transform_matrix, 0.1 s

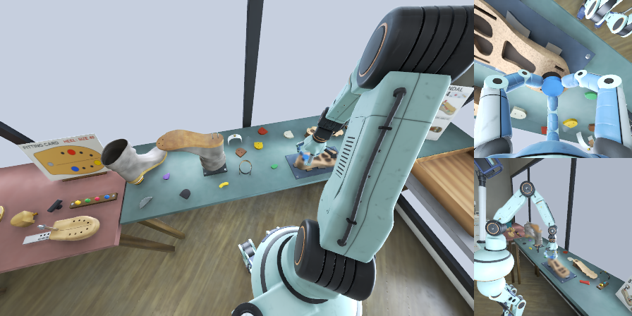R 303 -290 68, 0 1 -100, 17 99 1, 32, tips 0 -25 132, 21 11 132, -21 11 132. Base. Camera 37 184 717, 51 -21 -84, -38 -93 0
matrix: -0.986 0.166 0.002 0.303 0.166 0.986 0.009 -0.290 0.000 0.009 -1.000 0.068; gripper: 0.032; thumb: 0.000 -0.025 0.132; index: 0.021 0.011 0.132; middle: -0.021 0.011 0.132
base: 0.000 0.000 0.000

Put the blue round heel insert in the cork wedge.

matrix: -0.986 0.165 0.003 0.303 0.165 0.986 0.009 -0.292 -0.001 0.009 -1.000 0.058; gripper: 0.030; thumb: 0.000 -0.024 0.132; index: 0.020 0.011 0.131; middle: -0.020 0.011 0.131
